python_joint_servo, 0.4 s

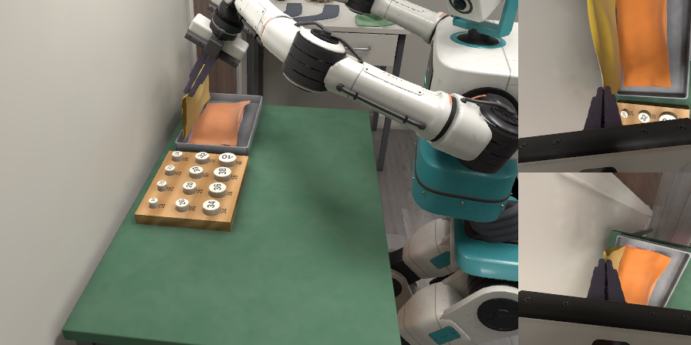R joints 104 25 -88 59 -91 74 -66, 704 -161 1000, 48 17 -86, -85 -15 -50, 2. L joints 111 7 -98 60 -95 78 -27, 668 42 1001, 51 2 -86, -85 -15 -50, 2. Torso joints 254. Base. Camera 205 1014 1468, 24 -80 -55, -96 -29 0
right.servo_j([1.817, 0.435, -1.529, 1.024, -1.593, 1.300, -1.155])
right.gripper.move(0.002)
left.servo_j([1.931, 0.130, -1.704, 1.050, -1.654, 1.368, -0.476])
left.gripper.move(0.002)
torso.move(0.254)
base.move(0.000, 0.000, 0.000)

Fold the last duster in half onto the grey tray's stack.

right.servo_j([1.790, 0.504, -1.542, 1.159, -1.629, 1.253, -1.084])
right.gripper.move(0.000)
left.servo_j([1.917, 0.172, -1.725, 1.170, -1.695, 1.335, -0.387])
